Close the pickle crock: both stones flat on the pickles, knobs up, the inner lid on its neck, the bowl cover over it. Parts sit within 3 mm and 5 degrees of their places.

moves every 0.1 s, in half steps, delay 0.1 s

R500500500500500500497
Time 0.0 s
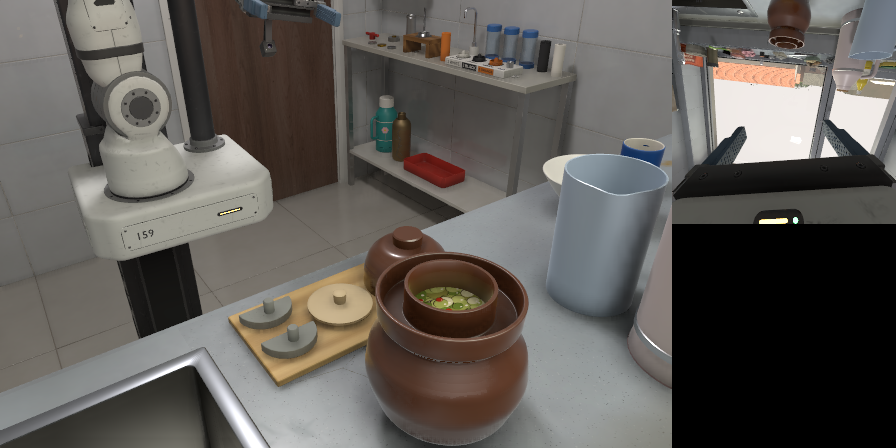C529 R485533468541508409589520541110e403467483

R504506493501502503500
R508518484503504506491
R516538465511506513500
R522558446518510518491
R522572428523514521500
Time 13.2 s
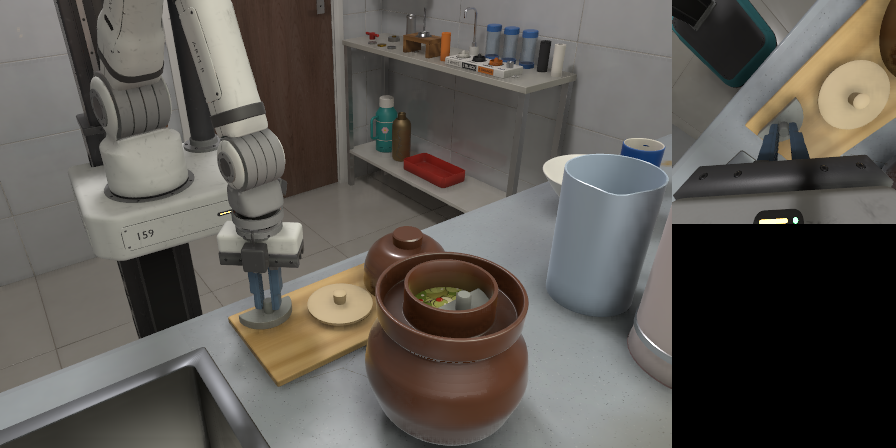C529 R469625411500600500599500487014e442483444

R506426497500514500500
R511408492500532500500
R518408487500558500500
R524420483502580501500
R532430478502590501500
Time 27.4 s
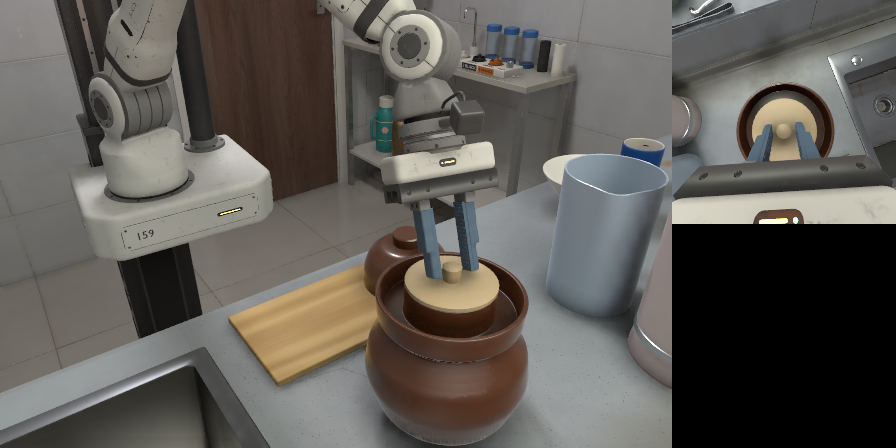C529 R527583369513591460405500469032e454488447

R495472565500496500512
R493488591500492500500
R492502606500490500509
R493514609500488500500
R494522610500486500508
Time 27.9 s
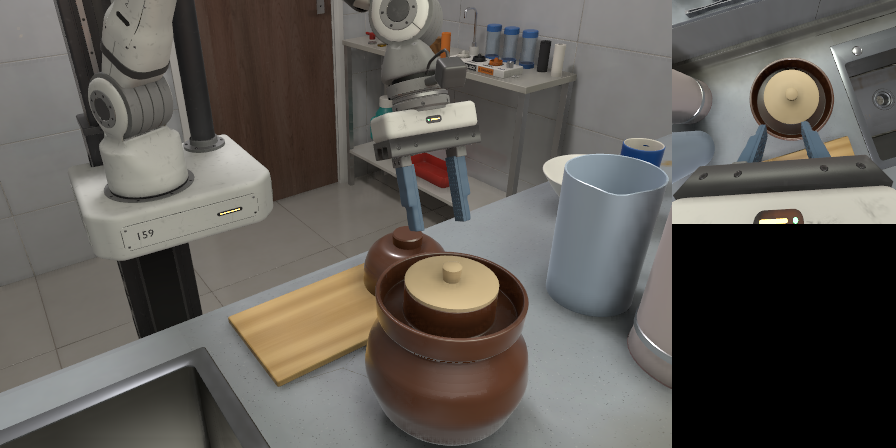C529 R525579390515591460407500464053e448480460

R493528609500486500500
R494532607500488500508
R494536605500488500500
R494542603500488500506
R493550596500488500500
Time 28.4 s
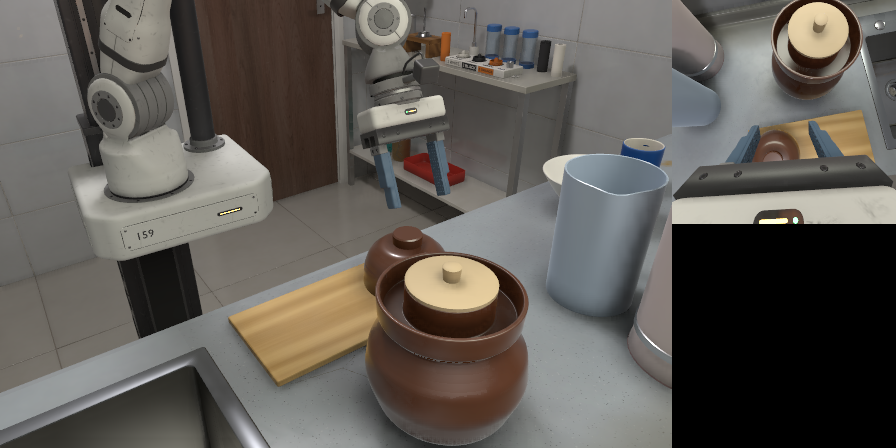C529 R524588419520590462412500453073e445476471

R495554583502492501500
R497550557502496501500
R499540531
R498524512
hold
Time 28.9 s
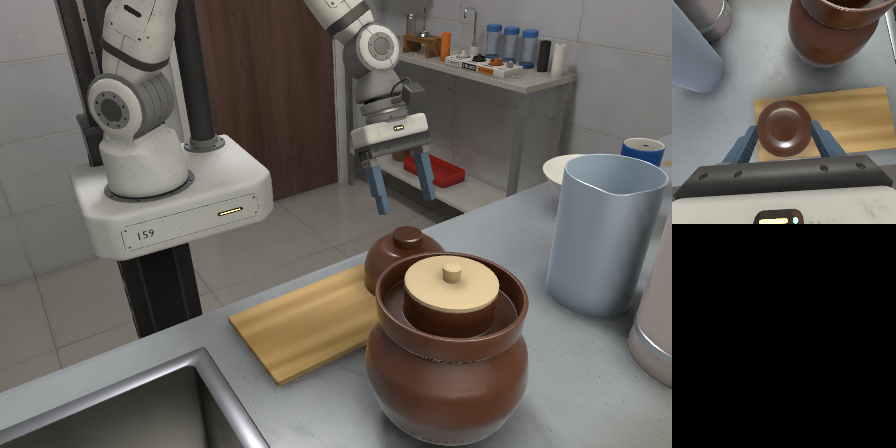C529 R523600435522590463414499448075e450478474

R500500500
hold
hold
hold
R502510496499498497497
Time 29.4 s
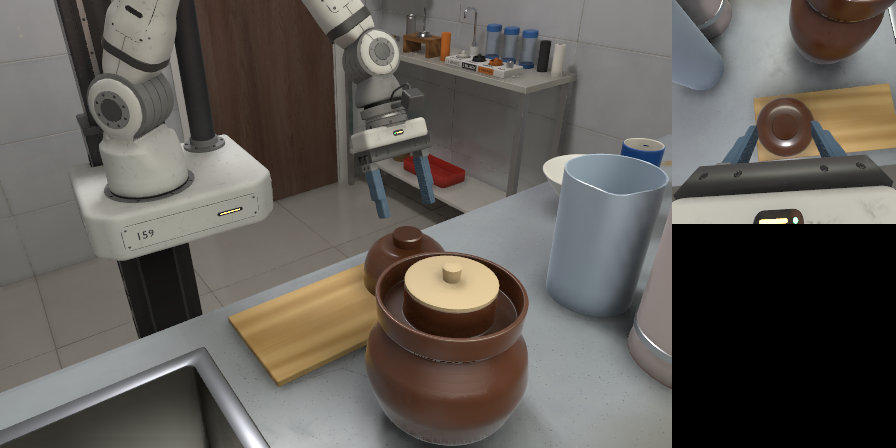C529 R523600435522590463414500448075e450478474

R503524495499498497492
R503536495
R502540496500500500494
R503538499
R500534500
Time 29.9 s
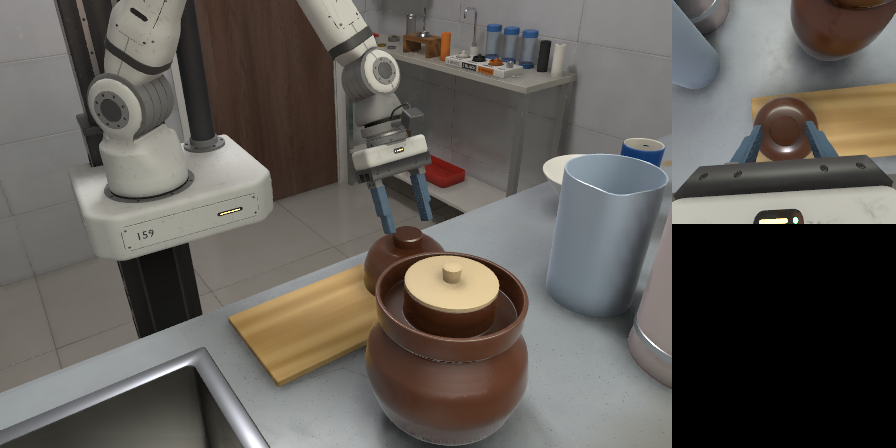C529 R524609434523590463415500448061e456481471

R500524500
R500516500
hold
hold
hold
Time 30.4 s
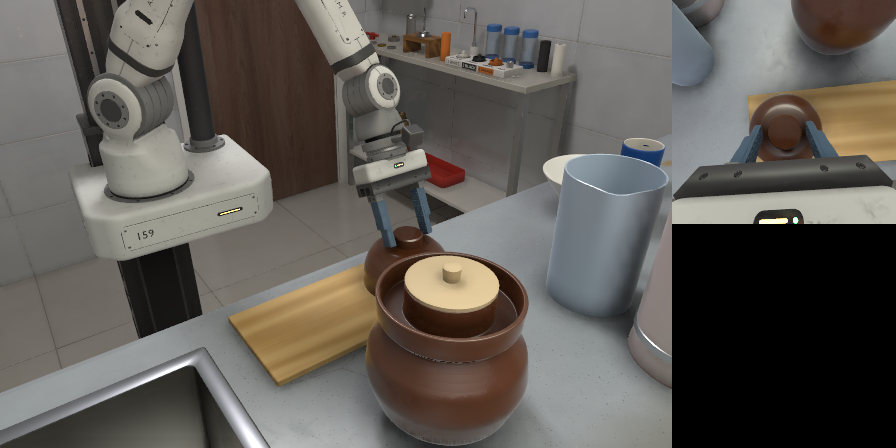C529 R524613434523590463415500448061e459483471

R500500500500500500474
hold
hold
hold
hold
hold
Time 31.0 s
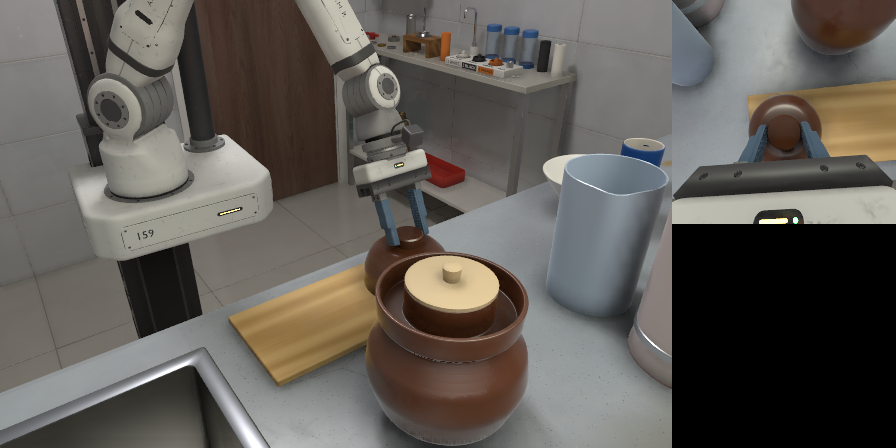C529 R524613434523590463415500448047e459483471

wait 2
R500480500
R500456500
R499424497
R499404493
R500392482
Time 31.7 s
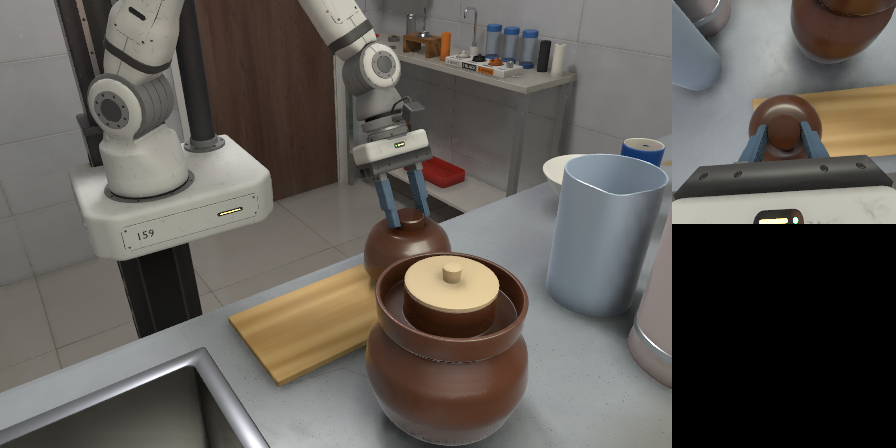C529 R524602433523590463415500448047e453479472

R500392473
R503394461
R503400452
R503408438
R504416428
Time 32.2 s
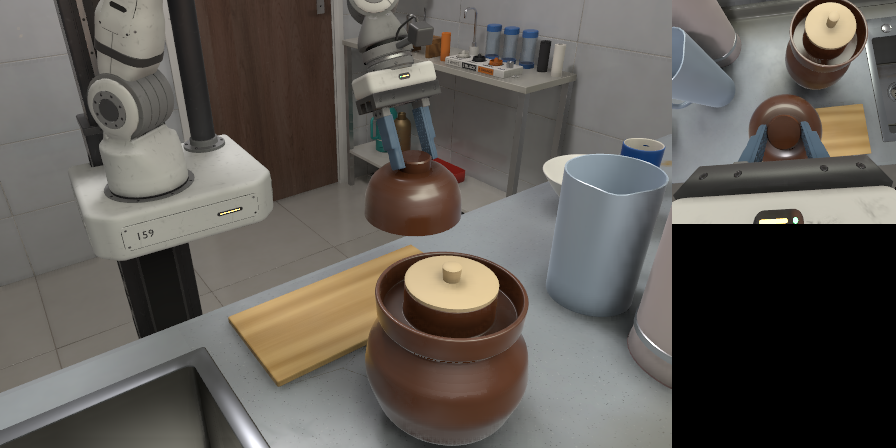C529 R524575424523590463415501448047e438472474

R505426417
R505436408
R506450402500498500500
R506460397
R506472393
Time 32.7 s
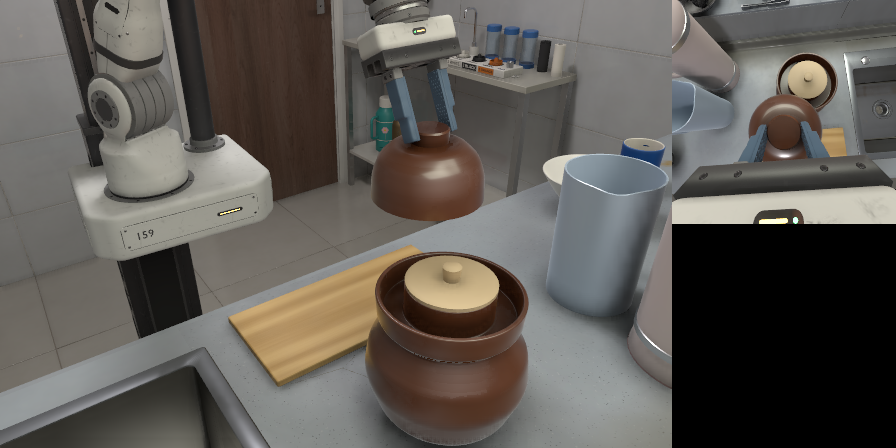C529 R526557397523590464415501447047e437474466

R505482392
R506496395
R505508403
R504518428
R503520456
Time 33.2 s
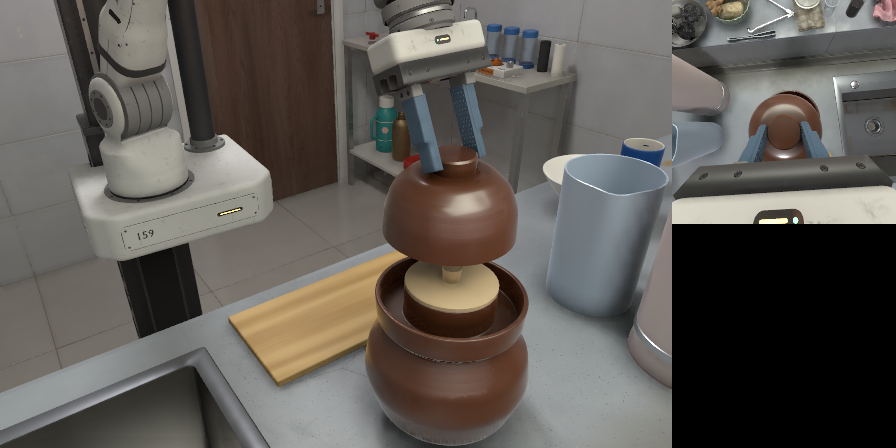C529 R527557371523590464415500447047e445481452

R500512482
hold
hold
hold
R499510502
R497524501
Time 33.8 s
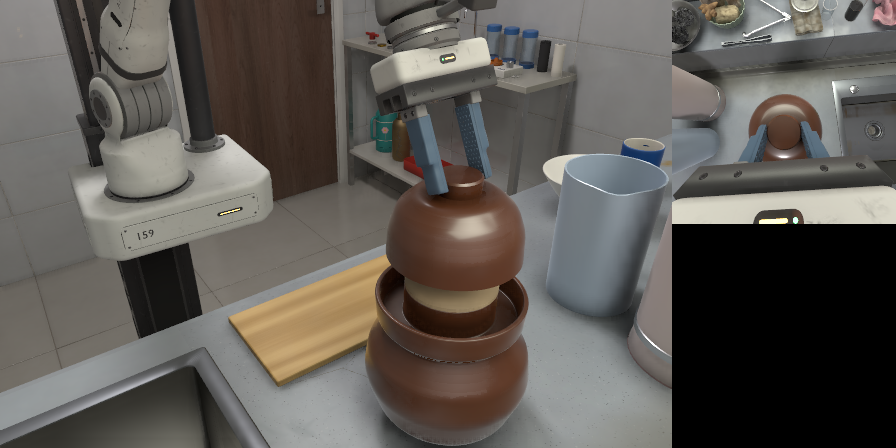C529 R527559369523590463415500447047e446482451

R498542499
R500554500
R499558502
R499552502
R499538502
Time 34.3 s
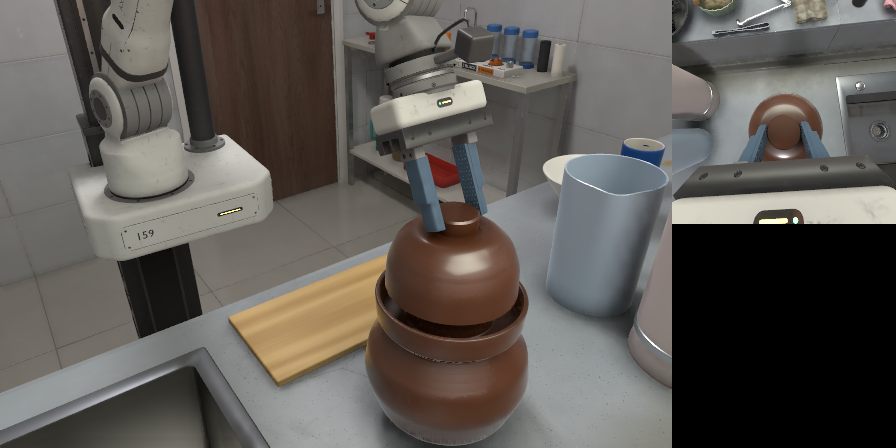C529 R527572369523590463415500447047e449484448

R500526500
R499516502
R499510502
hold
hold
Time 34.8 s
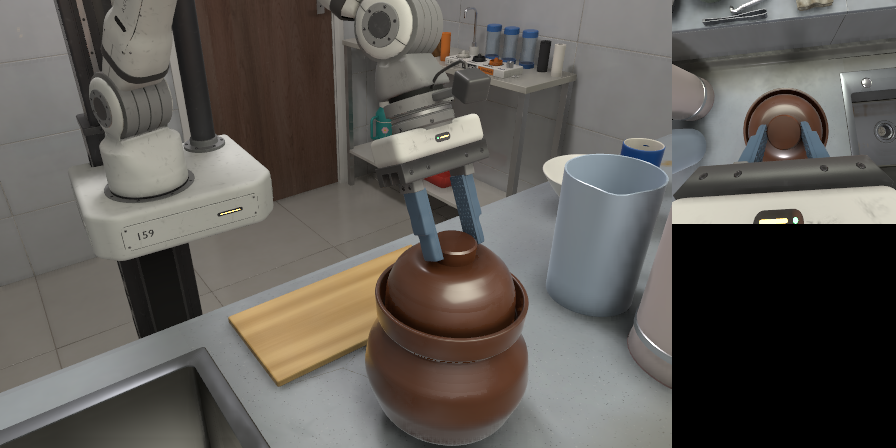C529 R527578369523590463415500447047e450485447

R500500500500500500515
hold
hold
hold
hold
hold
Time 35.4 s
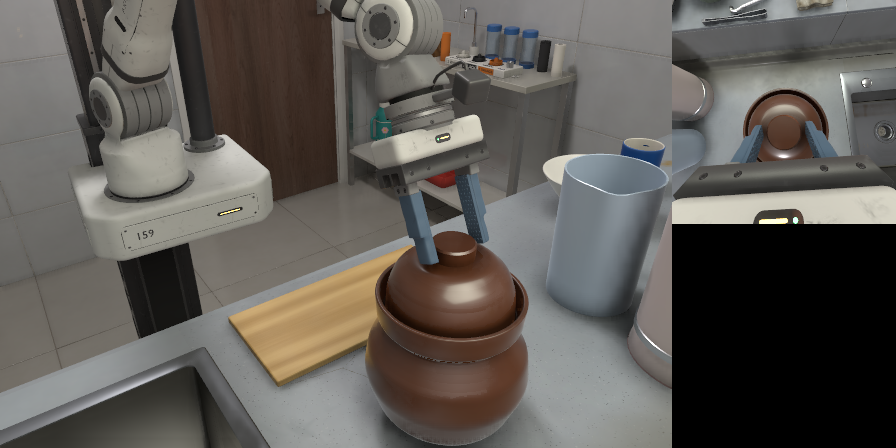C529 R527578369523590463415500447062e450486447

R500496500500500500504
R499482502
R498464504500500500521
R493444510
R489428517500500500532
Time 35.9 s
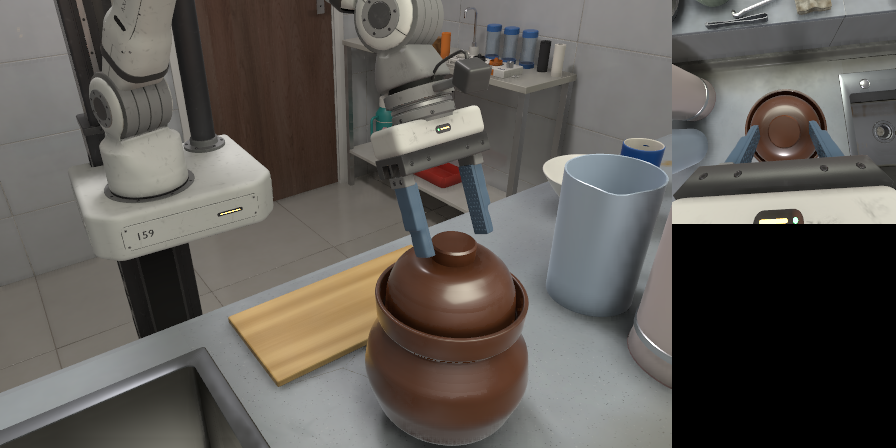C529 R527575369523590463415500447074e449484448

R485420524
R484422526500500500517
R487440520
R490460515
R495482506
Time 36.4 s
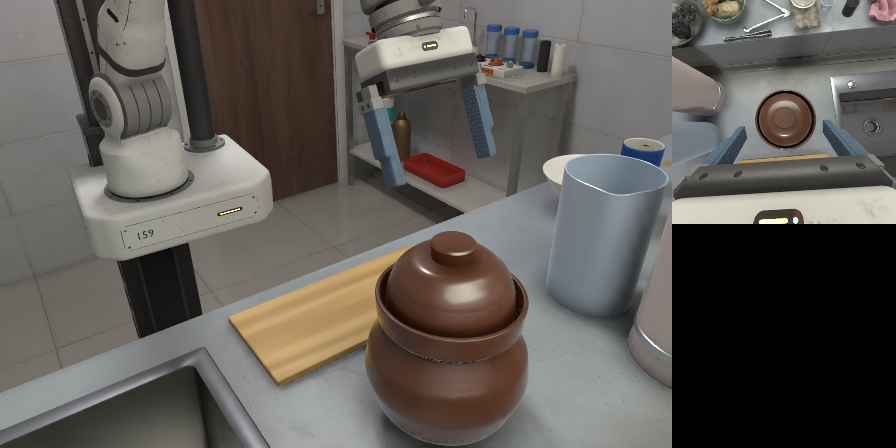C529 R523555375524590463415500447109e441478456

hold
hold
R500500500
hold
hold
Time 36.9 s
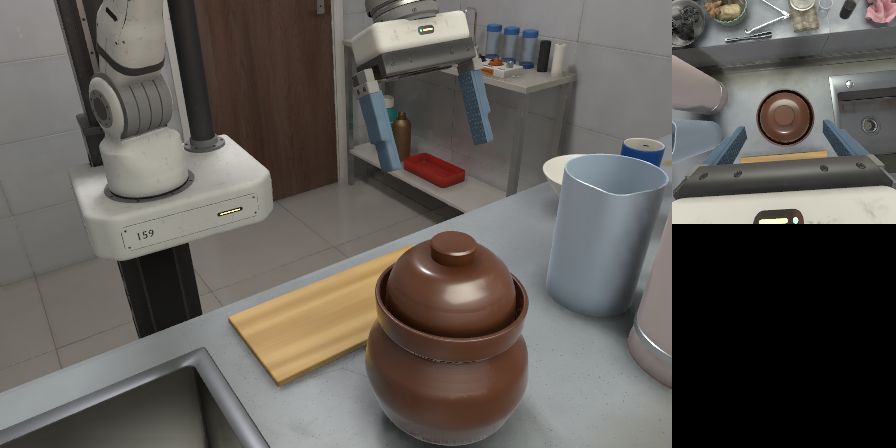C529 R523554375523590463415500447109e441478456

hold
hold
hold
hold
hold
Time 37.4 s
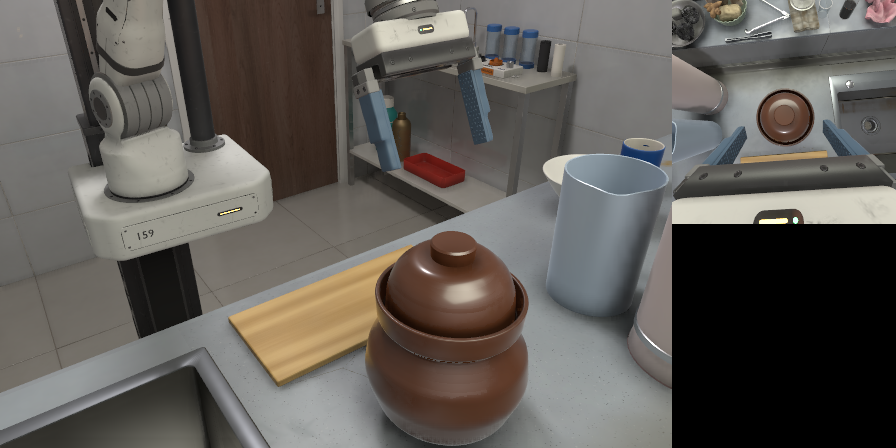C529 R523554375523590463415500447109e441477456

done
